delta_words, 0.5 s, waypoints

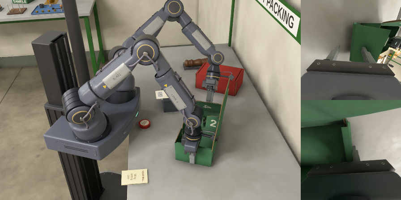R 121 965 965, 0 100 0, -33 0 -94, 9. L 231 906 1271, -20 81 -56, -26 -59 -76, 70. Base. Camera 986, -3 56 83, 100 6 0

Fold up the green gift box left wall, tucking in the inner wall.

R down 6 away 3 tipaway 1 close 3 L left 9 down 6 near 35 tipnear 11 cw 1 tipleft 4 open 1
